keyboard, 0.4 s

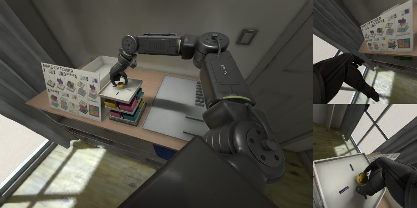R -185 341 434, 3 100 1, -98 3 -17, 25, tips 12 13 104, 13 65 106, 5 36 62, -8 33 54, -17 32 48. L -485 277 115, 0 100 0, 61 0 -79, 81, tips 13 10 103, 18 -89 104, 3 -90 105, -11 -90 102, -24 -88 86. Base. Head -38 49. Camera 582, 0 76 66, 100 0 0

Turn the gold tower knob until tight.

R> r1 q19 j1 ring 0 0 2 little 0 0 1 L> a1
